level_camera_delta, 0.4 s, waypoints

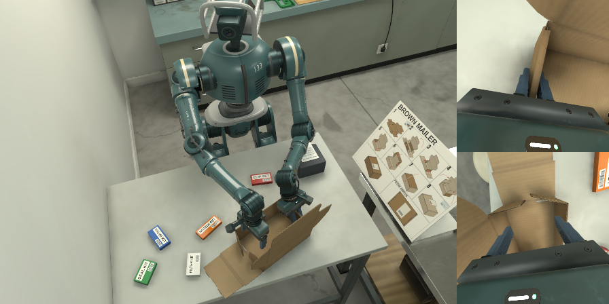R 0 1172 602, -1 100 -1, -65 0 76, 86. L 176 1253 702, 24 91 -34, -81 -1 -59, 16. Base. Camera 1284, -6 76 65, 100 8 0

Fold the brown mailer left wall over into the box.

R500501500500500500500 L501503501499500498485 B500500500
